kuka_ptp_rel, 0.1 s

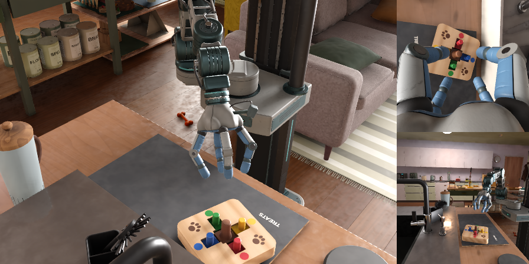R joints 54 -101 26 85 -3 36 93, 538 294 1004, 34 43 -83, 74 -67 -4, 75, tips 0 -47 157, 47 0 157, 0 47 158, -47 0 157. Torso joints 560. Camera 1205 760 1712, -62 -51 -59, -64 77 0

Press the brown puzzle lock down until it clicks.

PTP_REL {A1 0.06, A2 0.08, A3 -0.07, A4 0.00, A5 -0.10, A6 0.07, A7 -0.06}
GRIP(74.9)
